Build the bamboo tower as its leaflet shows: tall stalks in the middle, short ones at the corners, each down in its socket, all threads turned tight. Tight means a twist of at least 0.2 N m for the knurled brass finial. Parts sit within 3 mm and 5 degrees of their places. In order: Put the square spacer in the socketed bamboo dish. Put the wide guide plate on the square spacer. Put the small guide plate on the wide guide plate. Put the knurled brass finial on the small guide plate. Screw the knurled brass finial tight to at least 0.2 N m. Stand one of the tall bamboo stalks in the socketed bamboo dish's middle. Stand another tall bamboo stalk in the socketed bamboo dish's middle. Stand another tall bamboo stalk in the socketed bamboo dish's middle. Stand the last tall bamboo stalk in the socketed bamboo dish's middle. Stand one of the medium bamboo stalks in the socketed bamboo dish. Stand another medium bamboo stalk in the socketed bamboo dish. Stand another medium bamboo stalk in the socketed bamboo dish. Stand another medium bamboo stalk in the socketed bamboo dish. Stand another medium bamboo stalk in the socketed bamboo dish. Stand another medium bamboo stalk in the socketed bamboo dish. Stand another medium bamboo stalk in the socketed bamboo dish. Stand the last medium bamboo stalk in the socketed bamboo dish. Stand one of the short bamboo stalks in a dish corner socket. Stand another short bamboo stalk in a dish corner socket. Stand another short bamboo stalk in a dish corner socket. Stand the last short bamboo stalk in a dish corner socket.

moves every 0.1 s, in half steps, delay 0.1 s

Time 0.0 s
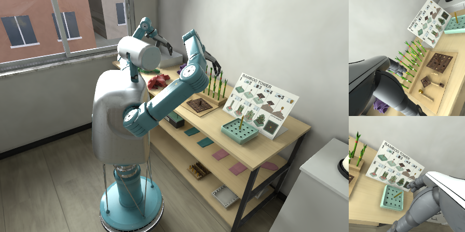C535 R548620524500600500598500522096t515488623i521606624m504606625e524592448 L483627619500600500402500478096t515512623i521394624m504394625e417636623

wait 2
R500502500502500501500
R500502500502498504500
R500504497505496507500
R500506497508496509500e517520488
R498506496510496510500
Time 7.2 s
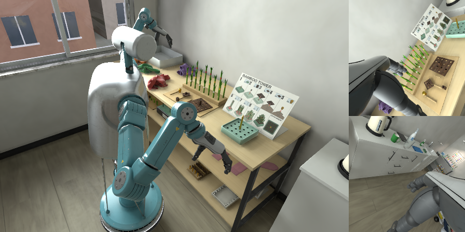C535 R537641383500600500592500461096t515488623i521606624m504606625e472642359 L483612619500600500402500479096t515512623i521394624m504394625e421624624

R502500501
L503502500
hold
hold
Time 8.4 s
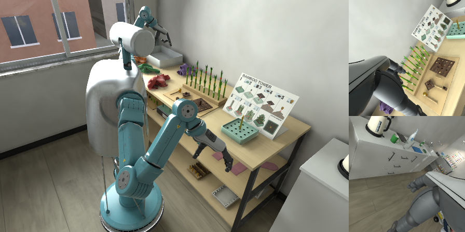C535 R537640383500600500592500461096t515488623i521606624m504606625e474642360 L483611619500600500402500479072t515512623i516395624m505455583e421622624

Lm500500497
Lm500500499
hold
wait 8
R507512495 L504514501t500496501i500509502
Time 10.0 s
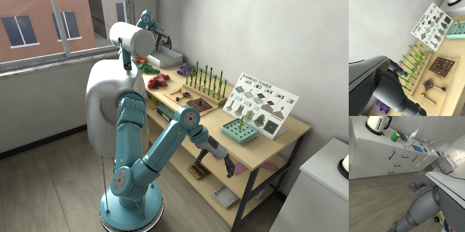C535 R540647381500600500592500461096t515488623i521606624m504606625e470643360 L486618620501600497403500477054t515502625i515411626m506456574e420626624

R516598484 L550588515483492496500t500489500i500512500
R512608489 L551596516479490493500t500488500i500512500
R505610494498500499500 L550598518476488491500t500489500i500506500
R496610502 L546600520472486490500t500490500i500505500
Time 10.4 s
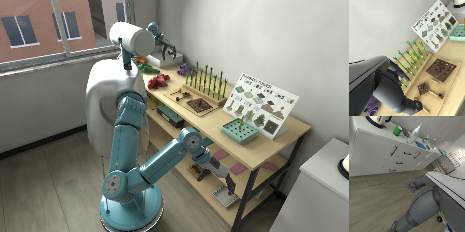C535 R543668378500600500592500461096t515488623i521606624m504606625e461652363 L497637623505599484404500471033t515488625i515424626m506456574e418636622

R491610508e456550531 L540602520469484487500t500491500i500504500
R487608513 L532604518467482486500t500494499i501512498m500500499
R482600516 L524604518467482486500t500501500i500502500m501500500
R479586516 L513602516469482484500t500498500i500502500
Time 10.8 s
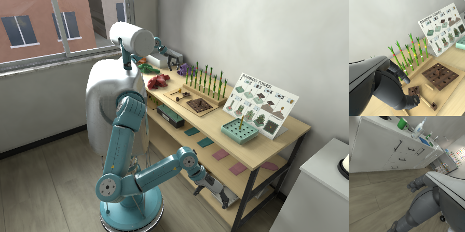C535 R541691379500600500592500461096t515488623i521606624m504606625e452662368 L505659626516592463408500460019t515479624i516432625m506457574e415649618

R483570514 L504604514469482484500t500499500i499496500m500500501
R487550510 L495608512470484483500i499498500
R491532508 L491610508470484483500
R495516503 L486608501474484484500
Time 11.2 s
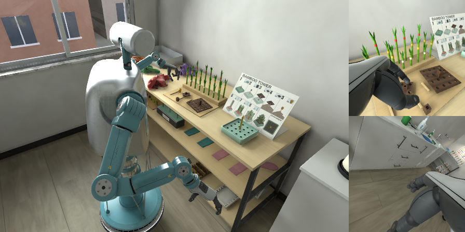C535 R537704382500600500592500461096t515488623i521606624m504606625e445667374 L506681628532578446414500449020t515478624i515429625m506457575e412665608

L485604493479486485500
L493588484483490489500
R500500500 L504568477488494493500
L511542478495496496500
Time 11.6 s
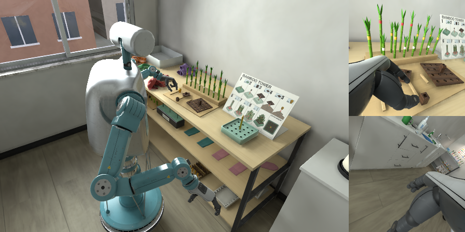C535 R537706382500600500592500461096t515488623i521606624m504606625e444668375 L504699626543566439418500442020t515478624i515429625m506457575e411678595

L511524481
L506510489
hold
L500500500
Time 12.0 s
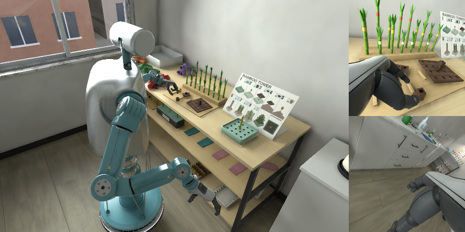C535 R537706382500600500592500461096t515488623i521606624m504606625e444668375 L506705622545564438419500441020t515478624i515429625m506457575e411681591

hold
L501502498
L508510491
L515520482
L519526474
L519528474
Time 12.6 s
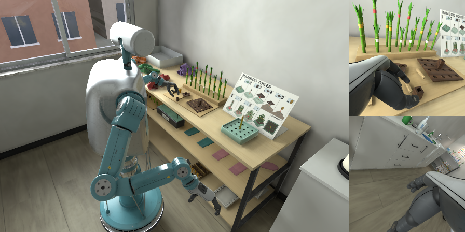C535 R537706382500600500592500461096t515488623i521606624m504606625e444668374 L508707621545564438419500441020t515478624i515429625m506457575e412682590

L515522479
L511516483
L506508492
hold
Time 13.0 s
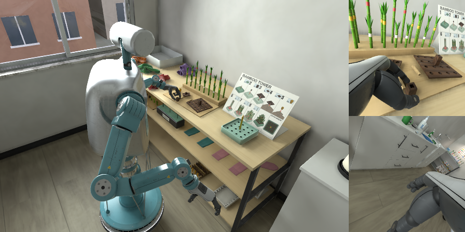C535 R537706382500600500592500461096t515488623i521606624m504606625e444668374 L512712616545564438419500441020t515478624i515429625m506457575e414684587

hold
Lt500498500i500503500
Lt500495500i500505500
hold
Lt500496500i500505500
Lt499496500i500505500
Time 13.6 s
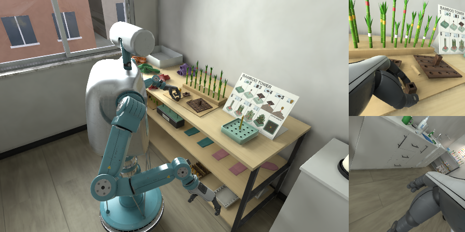C535 R537706382500600500592500461096t515488623i521606624m504606625e444668374 L512712616545564438419500441015t516474624i515433625m506457575e414684587

Li500505500
Lt500496500i501505500
Lt500496500i500505500
Lt500501500i500502500
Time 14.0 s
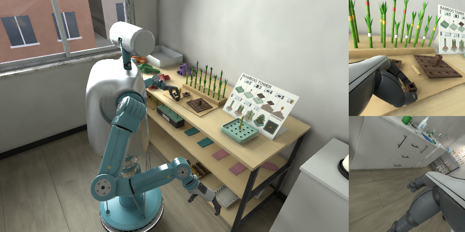C535 R537706382500600500592500461096t515488623i521606624m504606625e444668374 L512712616545564438419500441008t515471624i515438626m506457575e414684587

Lt501496499i501505498m500500499
Lt501491497i502510496m500500497
Lt501486496i502512496
L500498500m500500497
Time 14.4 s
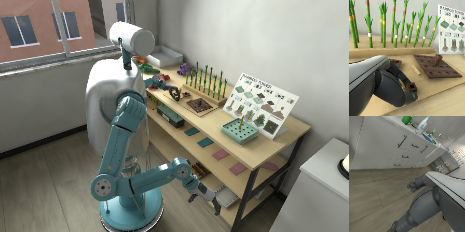C535 R537706382500600500592500461096t515488623i521606624m504606625e444668374 L512712616545564438419500441007t515470624i516440625m506456574e414684587

L500486500m500500497
L500472500m500500497
L503452497m500500497
L509436492
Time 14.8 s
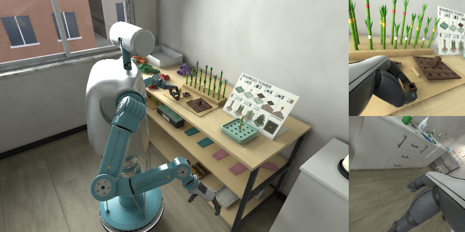C535 R537706382500600500592500461096t515488623i521606624m504606625e444668374 L512709616545564438419500441006t515469624i516440625m506456570e413684588

L523422478500498500500t502488497m500500497
L539418462500496500500
L553422448498496499500
L563430440498494499500m500500497
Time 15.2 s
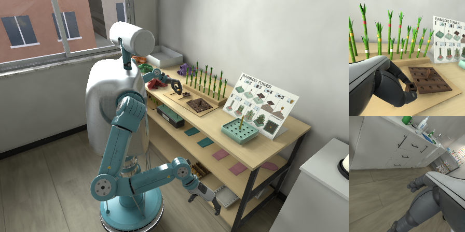C535 R537706382500600500592500461096t515488623i521606624m504606625e444668374 L516694611546565439420500440006t515469624i516440625m506456567e414681592

L569440435500494500500e558508509
L572448432500494500500
L576460428498492499500m500499498
L578474424498492499500
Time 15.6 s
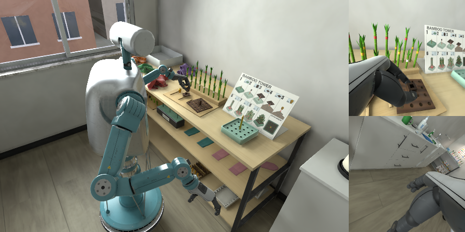C535 R537706382500600500592500461096t515488623i521606624m504606625e444668374 L531681598548565441423500436006t515469624i516440625m507456564e425682594

L579488423500492500500
L579498423500492500500
L577508423500492500500
L573514428500492500500
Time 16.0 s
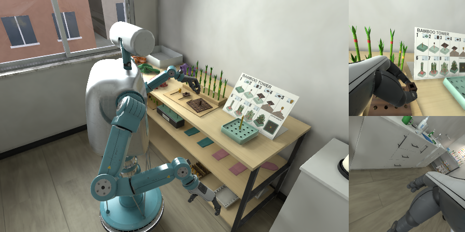C535 R537706382500600500592500461096t515488623i521606624m504606625e444668374 L548678582552564444427500432006t515469624i516440625m507455563e443686589

L564512439
L552508450501496498500
L538504464
L526502475500498500500
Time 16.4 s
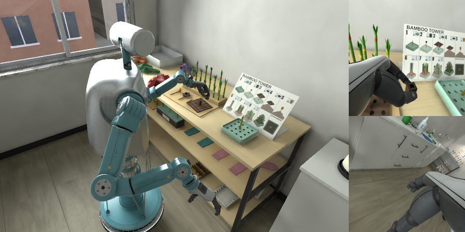C535 R537706382500600500592500461096t515488623i521606624m504606625e444668374 L562680569554565446430500429006t515469624i516440625m507455563e456688579

L513500487
hold
hold
B500501499
B503505491
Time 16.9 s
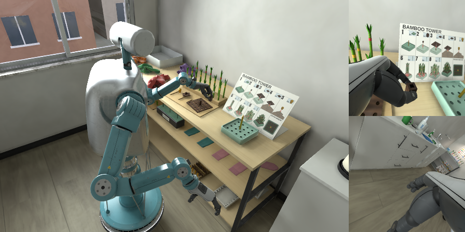C535 R537706382500600500592500461096t515488623i521606624m504606625e444668374 L566680566555565447430500428006t515469624i516440625m507455563e459688576

B508514476
R502500501499500502500 B514523459
B518530446
B521535438
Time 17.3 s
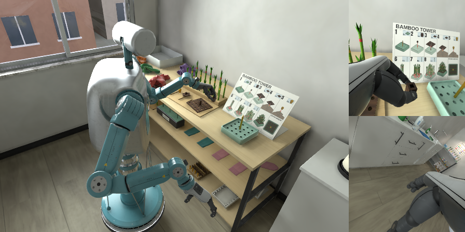C535 R531706381500600500589500455096t515488623i521606624m504606625e438668380 L572680562551565443426500433006t515469624i516440625m507455563e467688580

B523536435
B522535437
B519531445
L498498499 B514524457
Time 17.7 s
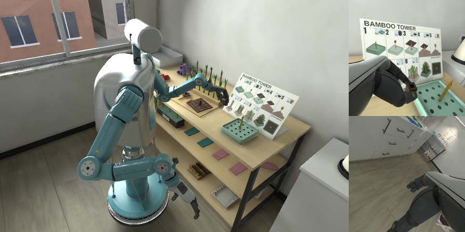C535 R516706381500600500579500438096t515488623i521606624m504606625e424668397 L591680551539565434414500449006t515469624i516440625m507455563e492688589

B509515472
B504506488
hold
hold
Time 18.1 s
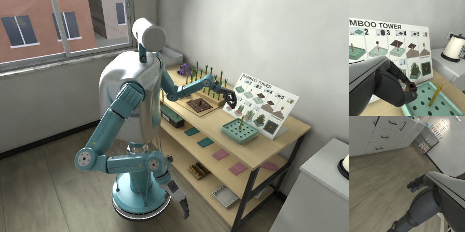C535 R509706382500600500573500431096t515488623i521606624m504606625e419668407 L599680544532565431410500457006t515469624i516440625m507455563e504688591

hold
hold
hold
hold
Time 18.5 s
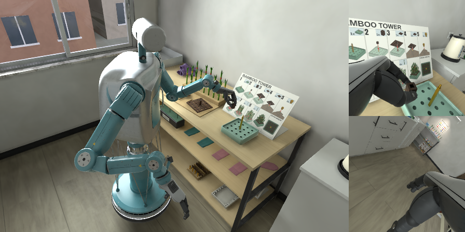C535 R509706382499600500573500431096t515488623i521606624m504606625e419668406 L599680544533564431410500457006t515469624i516440625m507455563e503688591

L504490493
L508478484500498500500
L513462475500496500500
L515450466500494500500
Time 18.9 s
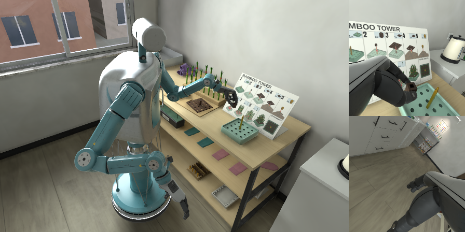C535 R509706382499600500573500431096t515488623i521606624m504606625e419668406 L600677542533565431410500456006t515469624i516440625m507455563e505688589

L522440451500490500500e555472465
L528442438500486500500e562462466
L533470429500482500500e555462471
L533504429500482500500e543466479
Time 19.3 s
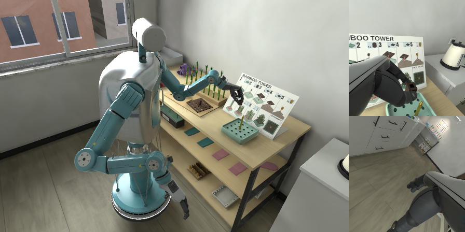C535 R509706382499600500573500431096t515488623i521606624m504606625e419668406 L606665531539564434414500449006t515469624i516440625m507455563e516682582

L524534449501486498500e524480502
L512548476e503496513
L504546493e491508511
L498532499e489510504
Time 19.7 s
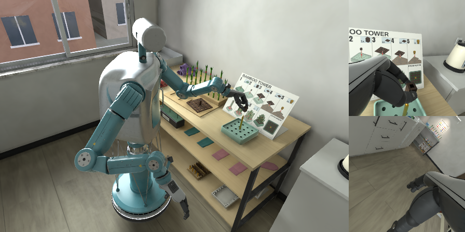C535 R509706382499600500573500431096t515488623i521606624m504606625e419668406 L610673522545565438419501442006t515469624i516440625m507455563e522677581

L500516500e493506502
Le497502500
L500500500
hold
hold
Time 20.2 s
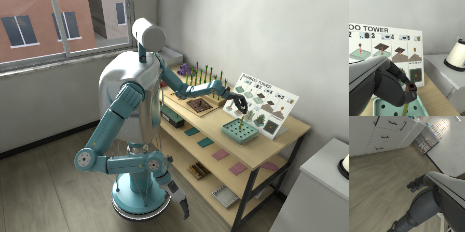C535 R509706382500600500573500431096t515488623i521606624m504606625e419668406 L610676522545564438418501442006t515469624i516440625m507455563e520679581

hold
L499502502499496502500
L499508502497492503500
L499510502
L500512500502496501500
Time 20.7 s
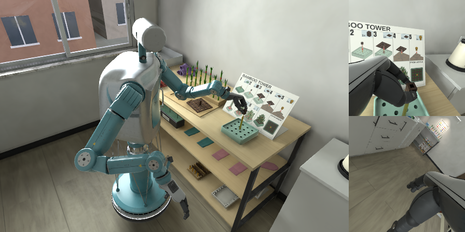C535 R509706382500600500573500431096t515488623i521606624m504606625e419668406 L610677522546564439420499439006t515469624i516440625m507455563e520679580

L500512500502498501500
L498512499
L500512500
L500512500
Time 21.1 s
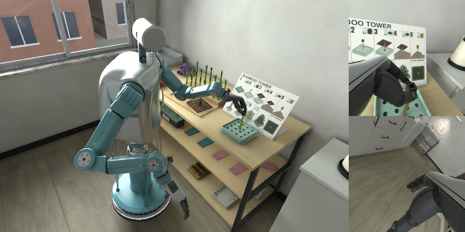C535 R509706382500600500573500431096t515488623i521606624m504606625e419668406 L610679522546565440421499439006t515469624i516440625m507455563e519680580

L500512500
L500512500
L500512500
L500512500
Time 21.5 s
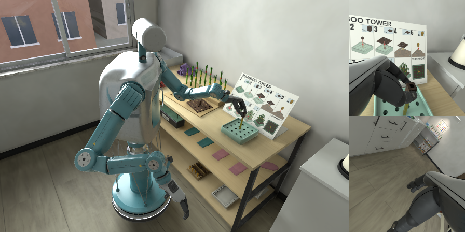C535 R509706382500600500573500431096t515488623i521606624m504606625e419668406 L610682522546565440421499439006t515469624i516440625m507455563e518681580

L500510500
L500510500
hold
L500504500
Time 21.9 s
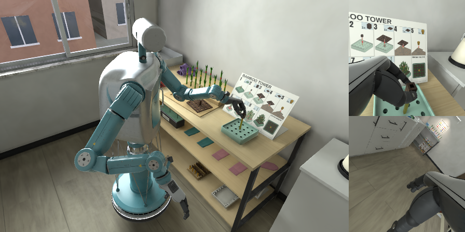C535 R509706382500600500573500431096t515488623i521606624m504606625e419668406 L610684522546565440421499439006t515469624i516440625m507455563e517681580

hold
hold
L500508500
L500516500
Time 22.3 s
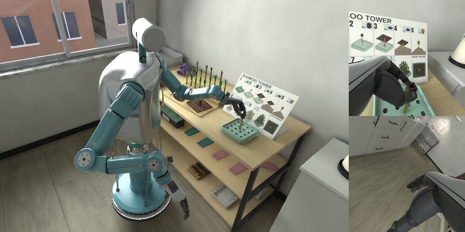C535 R509706382500600500573500431096t515488623i521606624m504606625e419668406 L610684522546565440421499439006t515469624i516440625m507455563e517682580

L500524500e494504508
L500530500
L502536501
L500542500
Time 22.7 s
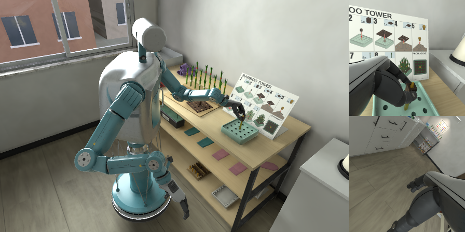C535 R509706382500600500573500431096t515488623i521606624m504606625e419668406 L610690522546565440421499439006t515469624i516440625m507455563e516682581

L500546500
L500546500
L500542500
L499538502
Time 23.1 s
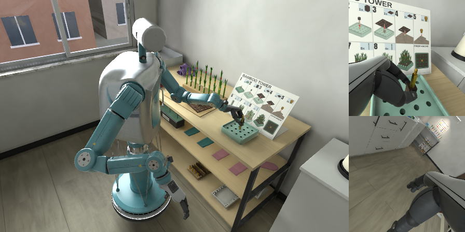C535 R509706382500600500573500431096t515488623i521606624m504606625e419668406 L610699522546565440421499439006t515469624i516440625m507455563e513685580

L500530500
L500522500
L500516500
L500512500
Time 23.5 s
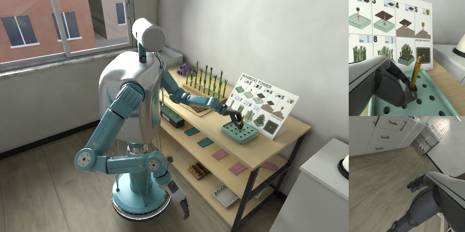C535 R509706382500600500573500431096t515488623i521606624m504606625e419668406 L610705522546565440421499439006t515469624i516440625m507455563e511686579

L500506500
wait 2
Lt501494498i501506498
Lt499500500i500500501
Lt500501500i500499500
Lt500502500i500499500
Lt500502500i500498499
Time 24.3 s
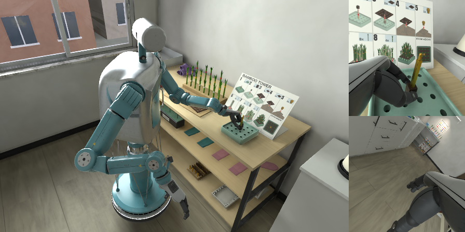C535 R509706382500600500573500431096t515488623i521606624m504606625e419668406 L610706522546565440421499439009t516471624i516439626m507455563e511686579

Lt500503500i500497500
Lt500507500i500491500m500501504
Lt500506500
Lt500504500i499494500m500501509
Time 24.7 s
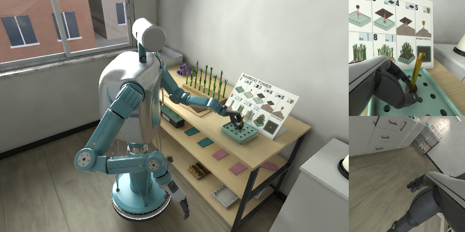C535 R509706382500600500573500431096t515488623i521606624m504606625e419668406 L610706522546565440421499439016t515475624i516433626m507456564e511686579

Lm500501507
Lm500500506
hold
L496496505m500500502e501498511
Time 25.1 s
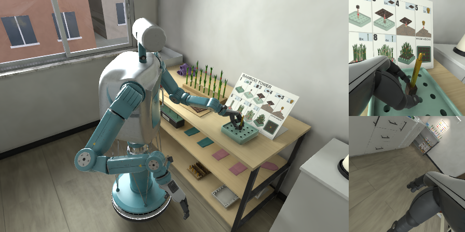C535 R509706382500600500573500431096t515488623i521606624m504606625e419668406 L610706522546565440421499439020t515478624i515429626m507457573e511686579

L490486512
L482474524
L475464536
L468452549500500503500
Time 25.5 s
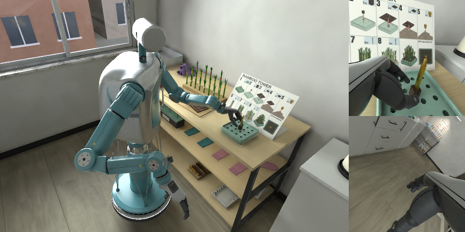C535 R509706382500600500573500431096t515488623i521606624m504606625e419668406 L608702525546565440421499439020t515478624i515429626m507457574e510686583

L462440559502502507500
L458434569504502511500e499480570
L456434575506502515500
L456438578504504517500
